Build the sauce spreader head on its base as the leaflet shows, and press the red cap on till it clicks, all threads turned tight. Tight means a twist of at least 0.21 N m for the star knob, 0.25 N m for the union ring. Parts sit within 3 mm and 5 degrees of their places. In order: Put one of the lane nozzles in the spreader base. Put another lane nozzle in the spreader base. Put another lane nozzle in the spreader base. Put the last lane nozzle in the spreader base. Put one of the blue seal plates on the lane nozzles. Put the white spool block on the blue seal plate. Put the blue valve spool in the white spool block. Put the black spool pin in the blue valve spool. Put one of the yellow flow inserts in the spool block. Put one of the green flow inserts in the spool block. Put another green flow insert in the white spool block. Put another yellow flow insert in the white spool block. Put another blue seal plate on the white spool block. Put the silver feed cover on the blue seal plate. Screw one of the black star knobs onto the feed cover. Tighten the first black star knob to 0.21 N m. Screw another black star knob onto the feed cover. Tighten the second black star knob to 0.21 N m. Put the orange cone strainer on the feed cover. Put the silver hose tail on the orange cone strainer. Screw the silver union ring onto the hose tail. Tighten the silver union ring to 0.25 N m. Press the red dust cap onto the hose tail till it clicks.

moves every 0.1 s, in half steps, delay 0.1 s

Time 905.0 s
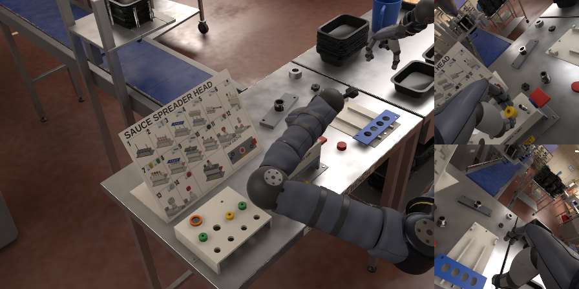C541 R611705571500600500432500574070t515504625i524589626m506589626r490541566l479539560e700692555 L544729514501600501555500416017t515471624i524439626m507438625r490458556l478458551e511687425

L500514500
L500510500
L502506499
hold
hold
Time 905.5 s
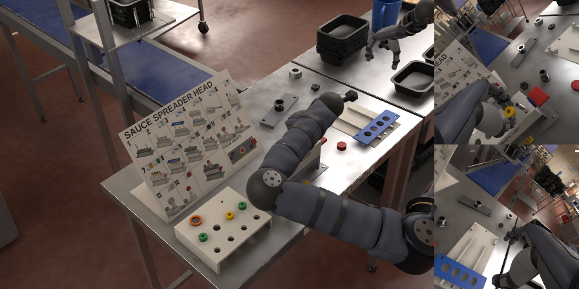C541 R611705571500600500432500574070t515504625i524589626m506589626r490541566l479539560e700692555 L544732514501600501555500416017t515471624i524439626m507438625r490458556l478458551e511688425

hold
L499500498500498500500t500495499i500502499m500502499
Lt500499500i500501500m500501500
L500500500t500502500i500499500m500499500
L500496500t500503500i500497500m500497500
L500476500t500504500i500496500m500496500
L496452495t500507500i500490500m500491500r500501502l500501501
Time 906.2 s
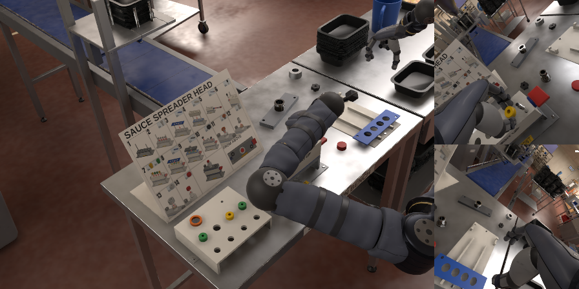C541 R611705571500600500432500574070t515504625i524589626m506589626r490541566l479539560e700692555 L544732513501600501556500417021t515473624i524437626m507437626r490458556l478458551e511688425

L477438479t500504500r500503503l501503503e498472467
L453436458r500501506l500501504e491478440
L433452439r500500504l500501503e483496419
L423476428r500500503l500499504e482512409
L418492428r500500502l501501504e485520406
